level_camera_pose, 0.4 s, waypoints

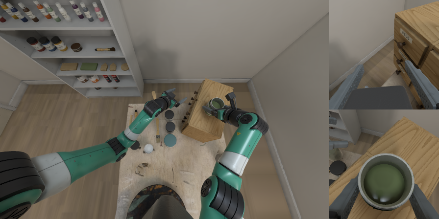R 251 538 227, -12 79 60, 98 0 20, 71. L 89 580 324, 58 54 61, 72 0 -69, 80. Base. Camera 851, 0 93 36, 100 0 0
R563635307488579560598500520071 L522645331558554561572500431080 B500500500

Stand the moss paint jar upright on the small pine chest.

R563635307488579560598500520080
